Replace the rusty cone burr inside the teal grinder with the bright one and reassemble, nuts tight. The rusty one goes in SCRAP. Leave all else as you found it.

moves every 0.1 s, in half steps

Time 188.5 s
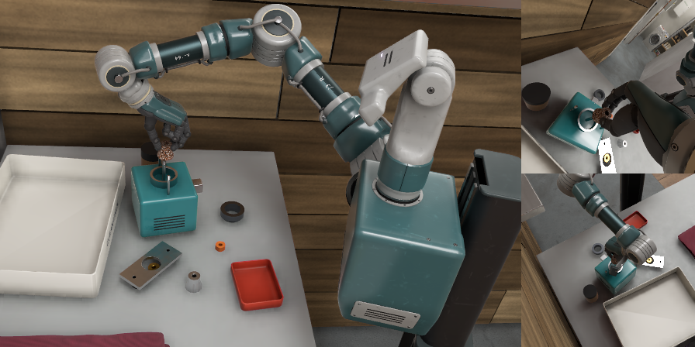C537 R467684519500600500594500533016t514530624i523561625m506561625r489543556l478542550e520622529

R539484463500502500500t502525491e518484508
R549490453
R558494445
R564494439t502524491i498487495
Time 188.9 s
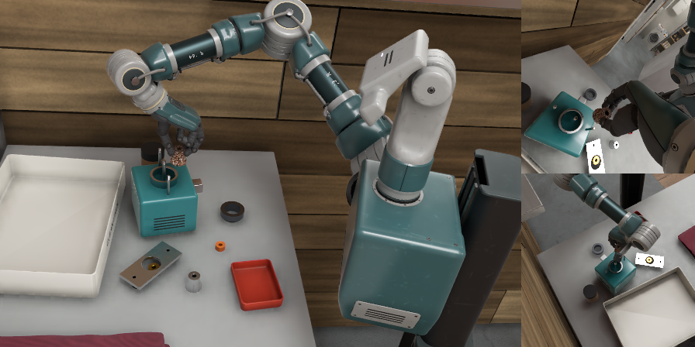C537 R476682511499600500594501533016t514530624i523561625m506561625r489543556l478542550e525618531

R568496435
R568498435
R568502435e516484502
R567506437499502499500e511484497
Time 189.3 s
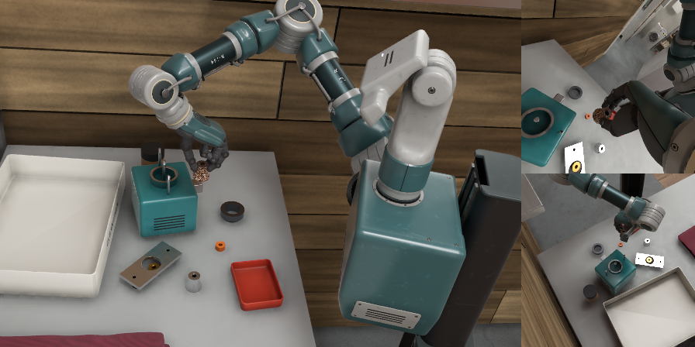C537 R489682499499600500594501533016t514530624i523561625m506561625r489543556l478542550e529615533

R568518435e504490496
R568532435e497498494
R568550435
R567562437
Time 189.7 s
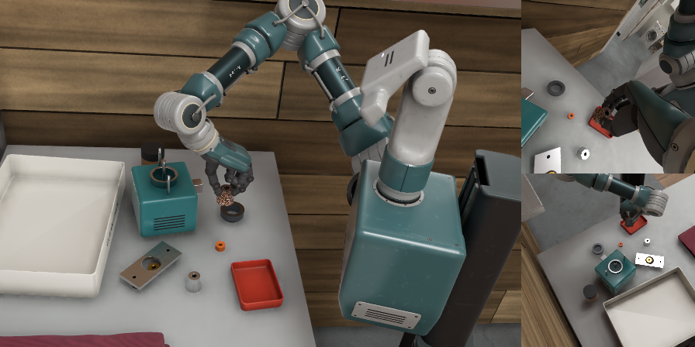C537 R502689486499600500595501532016t514530624i523561625m506561625r489543556l478542550e529613531

R565570438499502499500
R564574442
R558576448
R551576455e453524468
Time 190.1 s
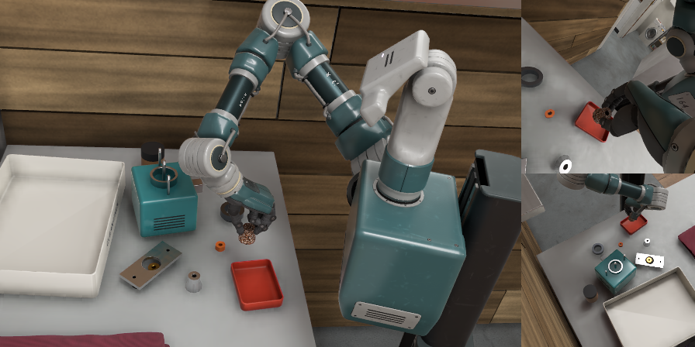C537 R513702476499600500595500532016t514530624i523561625m506561625r489543556l478542550e521617527

R538574464
R528572474
R517566483e463554491
R510558490e472564505
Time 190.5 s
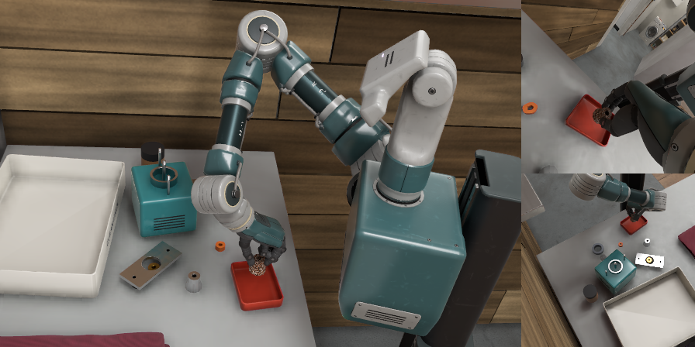C537 R520719469499600500595500532016t514530624i523561625m506561625r489543556l478542550e512624522

R506548494
R503538497
R501526499
R500518497t504524492m500490496
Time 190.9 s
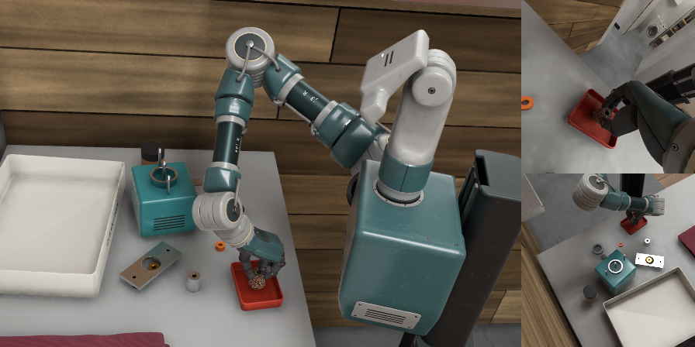C537 R520727469500600500595501532016t514530624i523561625m506561625r489543556l478542550e508632522

hold
R501504499t503518494i498490496m500493497
Rt500506498i499497499m500497499e501508504
R503502497t499500500i500501500m500501500e501514510
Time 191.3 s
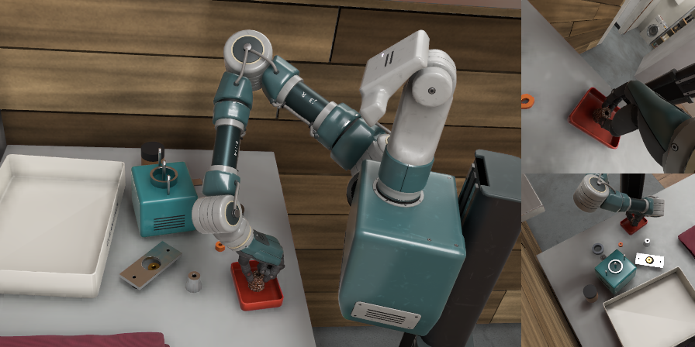C537 R520729469499600500595501532017t515530624i523562625m507561625r489543556l478542550e508634522

Rt499499500i500501500m500501500e501514507
R501500499t499499500i500502500m500502500
Rt500499500i500502500m500502500
Rt500495500i500506500m500506500r500499501l500499501
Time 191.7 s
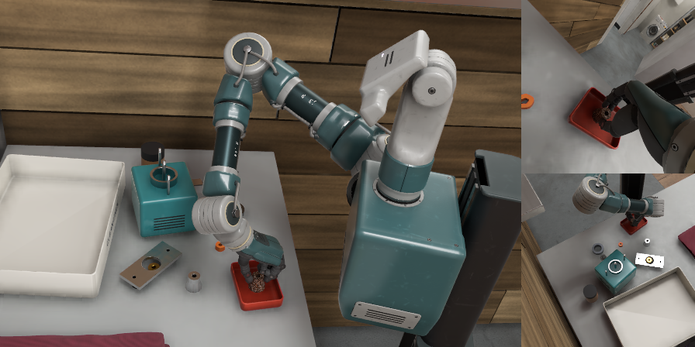C537 R520729469499600500595501532021t514527624i523564625m507563625r489543556l478542550e508635523

Rt501494500i500507500m500507500r500499502l501497503
Rt501496500r500500505l500499504
Rr500499504l501498504
Ri501501500r500499507l501499505
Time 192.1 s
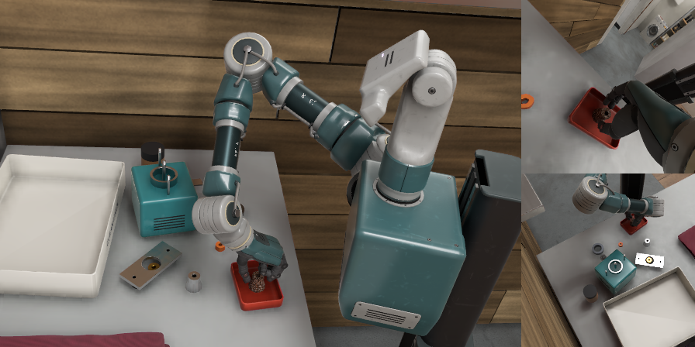C537 R520729469499600500595501532033t515522624i523571625m507570625r490542559l478540554e508635523

hold
R500496497r500499504l500501503
R501492499r500500502l500500502
R500478497t500499500i500501500m500502500
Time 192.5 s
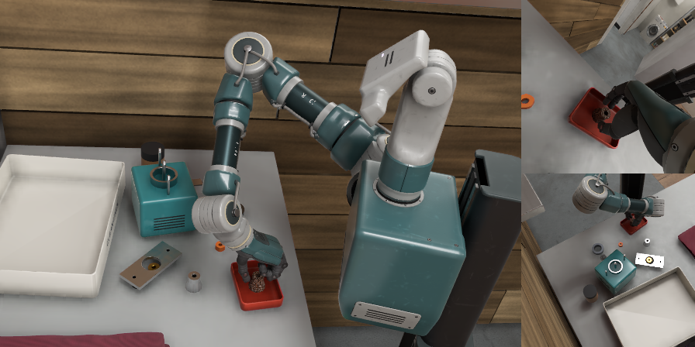C537 R520729469499600500595501532034t515522624i524571625m507571625r490540565l478539558e508635523

R499458499
R486444497501494499500
R468440498500484500500
R442452494500474500500
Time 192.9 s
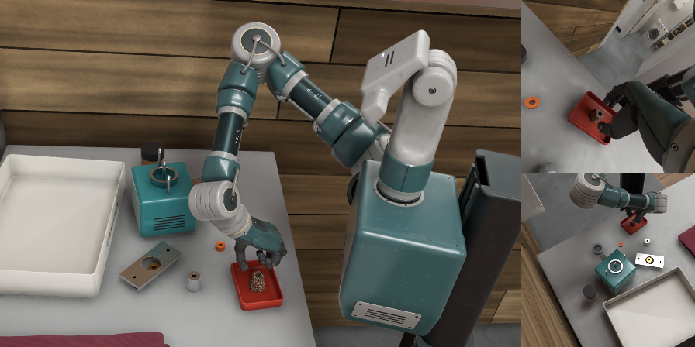C537 R517719469500600500593500536036t515521624i524572625m507573625r490541566l478539559e511629523

R420468494500464500500
R405488493501458501500e471496455
R403502493501456501500e469502453
R414514494501460501500
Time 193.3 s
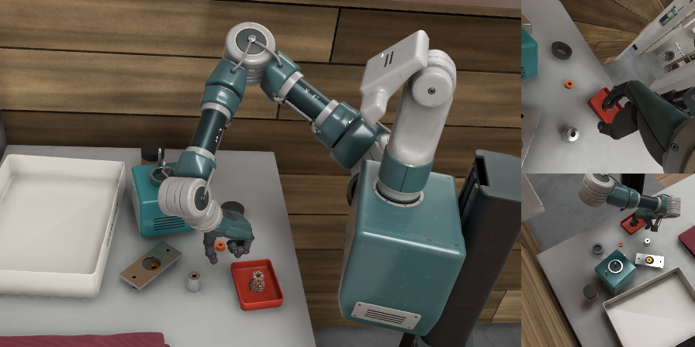C537 R500714468500600500580500559036t515521624i524572625m507573625r490541566l478539559e506628516

R431526494500468503500
R452530496500478503500
R473528498500486500500
R487520498500492500500
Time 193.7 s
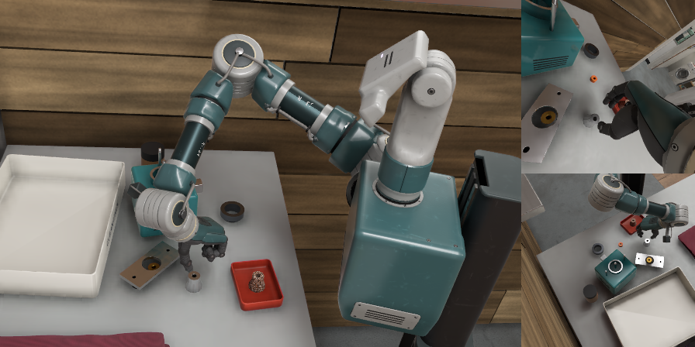C537 R489719468500600500570500572036t515521624i524572625m507573625r490541566l478539559e502632511

R496512498
hold
R503502497
hold
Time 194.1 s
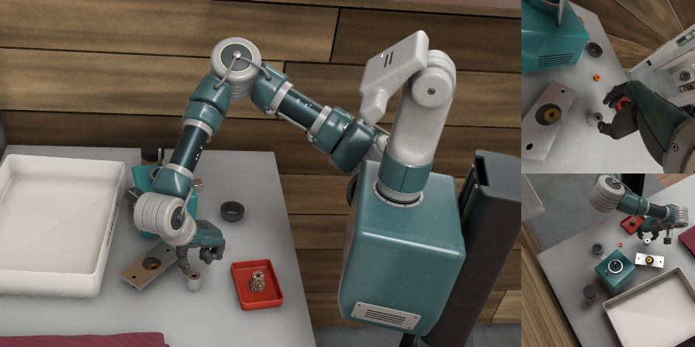C537 R488721468500600500568500573036t515521624i524572625m507573625r490541566l478539559e501633510

hold
hold
R500502497
R499508496
R499520496
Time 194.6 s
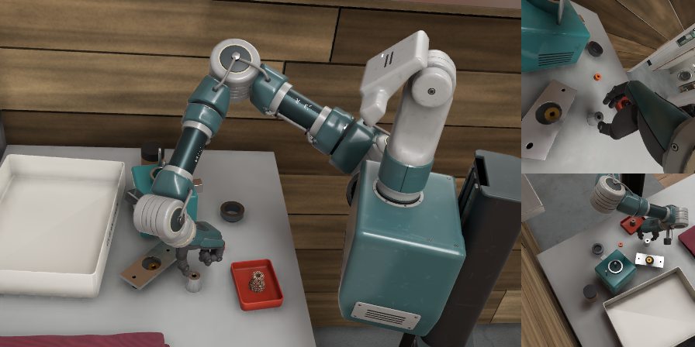C537 R488722467500600500568500573036t515521624i524572625m507573625r490541566l478539559e501634510

R502530496t500503500i500498500m500497500
R503532497t500505500i500496500m500495500
R503528497t500505500i500496500
R501518499t500505500i500496500m500495500
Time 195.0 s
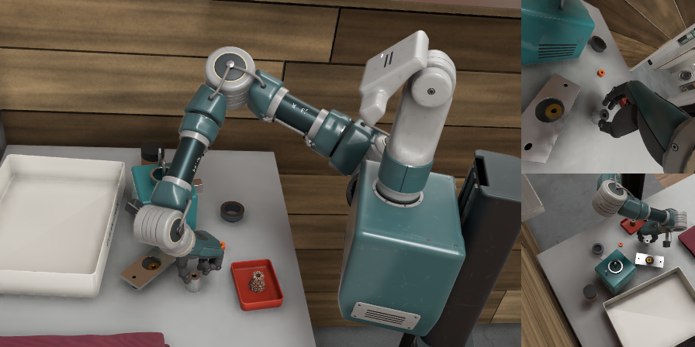C537 R488728467500600500568500573028t515526624i524568625m507568625r490541566l478539559e499637509

R501510499t500499500i500496500m500495500
Ri500496500m500495500
Rt500498500i500496500m500495500
Ri500496500m500495500
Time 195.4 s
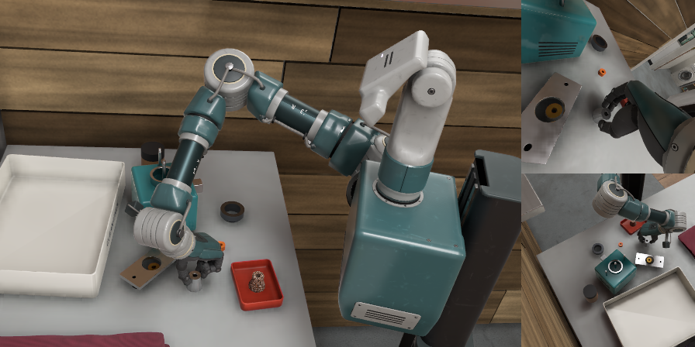C537 R488729467500600500568500573024t515525624i524564625m507563625r490541566l478539559e499638509

Ri500495500m499500500
Ri500495500
Ri500495500m500502500
Rt500504499i499499499m500498499
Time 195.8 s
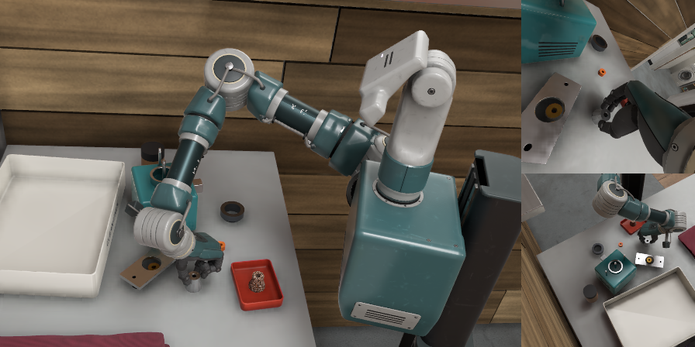C537 R488729467500600500568500573022t515524625i524559626m506563625r490541566l478539559e499638509

Rt501510498i499498498m500495498r500500498l501501499
Rt501511498i499497499r500500497l501501497
Ri499496499m500496499
R501496499t501510498i499494499m500495499r500500497l501500497
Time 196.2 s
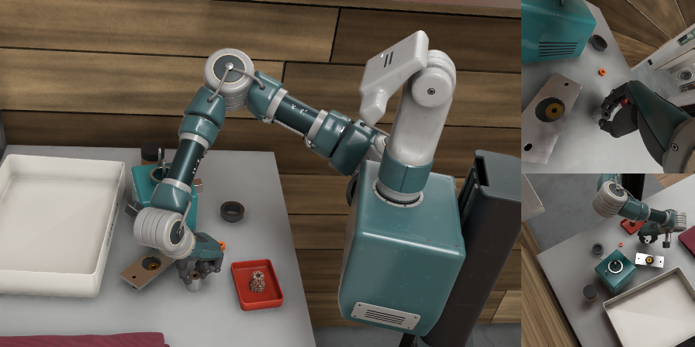C537 R488729467500600500568500573018t515527624i524560625m506561625r490541563l479540557e499638509

R501490499t501512497i499493498m500494498r500500497
R500482497i499492497l500500498
R501470499t501514496i499491497m500492497r500500497l500500498
R501456501l500500498
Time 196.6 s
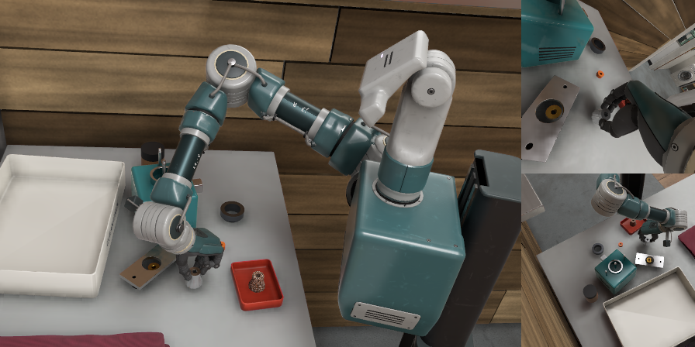C537 R488725467500600500568500573017t515527624i524559625m507560625r490540560l479540554e500636509

R496442510t502515496r500501497l500501498e518462513
R491430520t502518495i498491497m499492496l500501498e525454518
R485424536t502520495i497490497m499491496r500501498
R480420549t502521494m499490496r500501498l500501499
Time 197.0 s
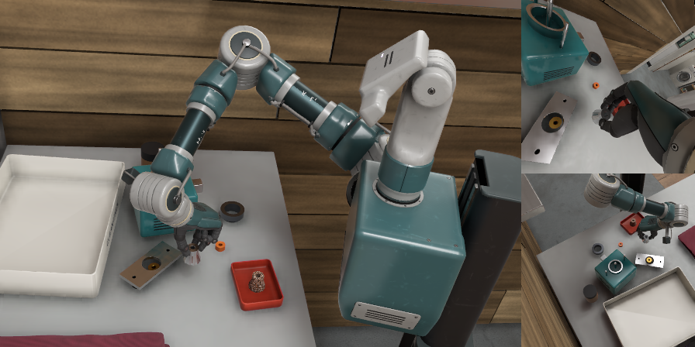C537 R486713471500600500568500573016t515528624i524559625m506559625r490541557l478540552e505628513

R474418563501502501500l500501499
R471418571t502520494i498489496r500501499l500501499
R468418577
R465420580
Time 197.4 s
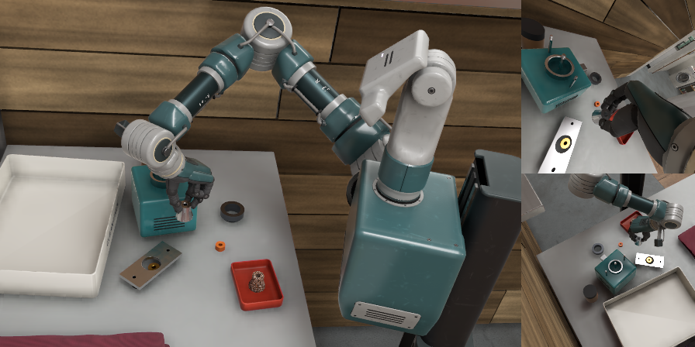C537 R480695488500600500569501573016t515528624i524559626m506559625r490542556l478542551e514622523

R465426580500502500500
R465438580e535484525
R468454580
R470468578
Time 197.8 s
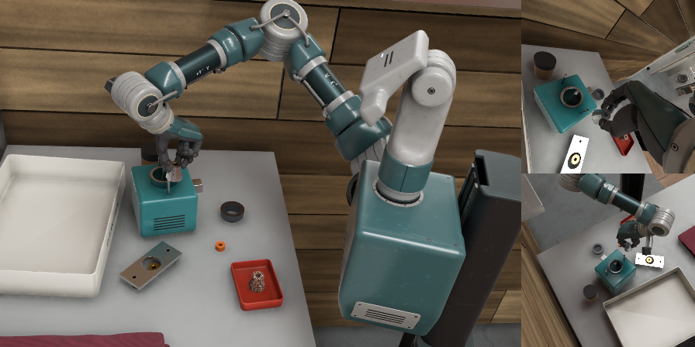C537 R473683504500600499570501572016t515528624i524559626m506559625r490542556l478542551e521618528

R471482571
R473492564
R479502553501502501500
R485508542
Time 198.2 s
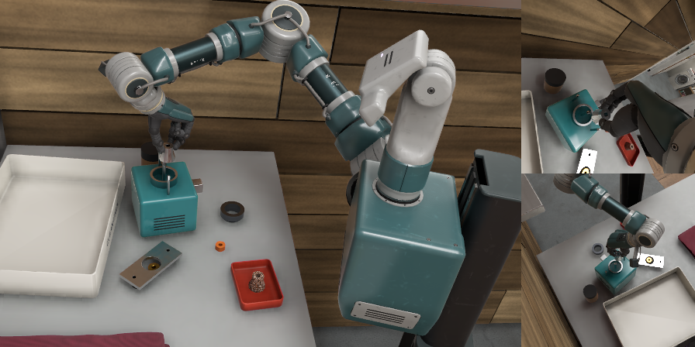C537 R468682517500600499570501571016t515528624i524559626m506559625r490542556l478542551e523620531

R491512528
R493514515
R497514506
R500512500
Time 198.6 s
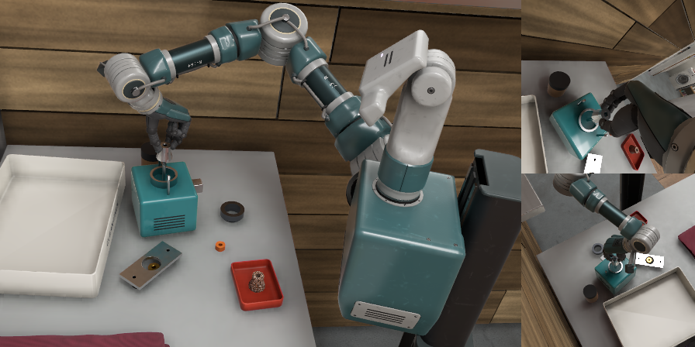C537 R466685521500600499570501571016t515528624i524559626m506559625r490542556l478542551e523623532

R503508497
R503502497501500501500
hold
hold
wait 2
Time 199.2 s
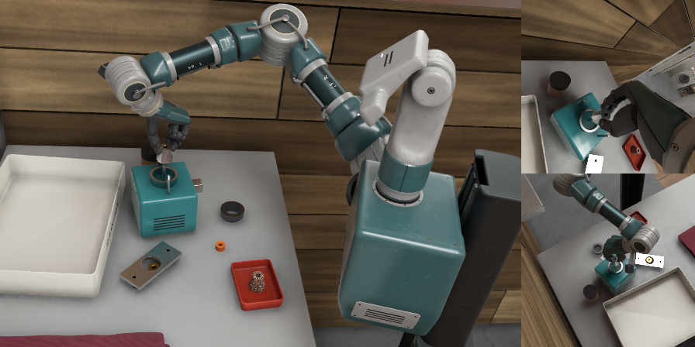C537 R466686521499600500570501571016t515528624i524559626m506559625r490542556l478542551e523623533

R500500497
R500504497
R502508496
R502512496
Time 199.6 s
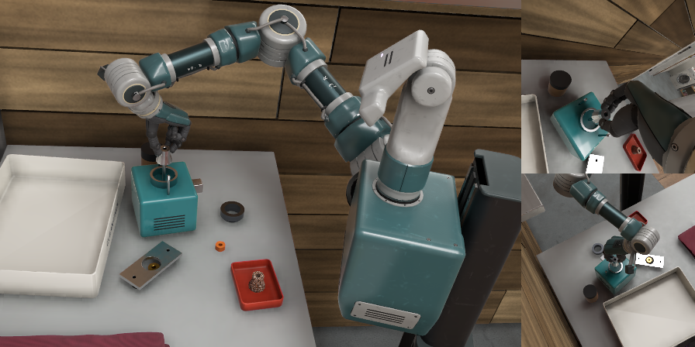C537 R466688521499600500570501571016t515528624i524559626m506559625r490542556l478542551e523623533

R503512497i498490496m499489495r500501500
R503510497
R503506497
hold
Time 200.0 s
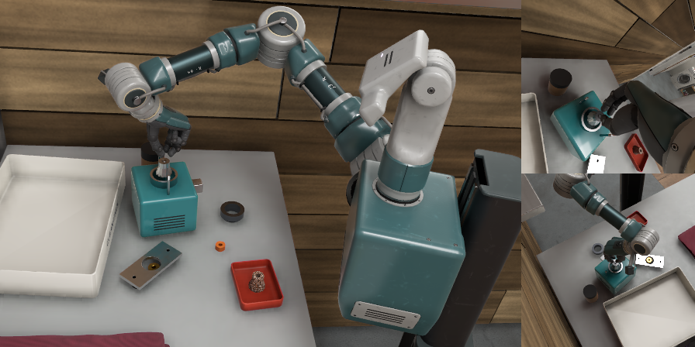C537 R466689521499600500570501571003t515536622i523554624m505554623r490543556l478542551e522624533

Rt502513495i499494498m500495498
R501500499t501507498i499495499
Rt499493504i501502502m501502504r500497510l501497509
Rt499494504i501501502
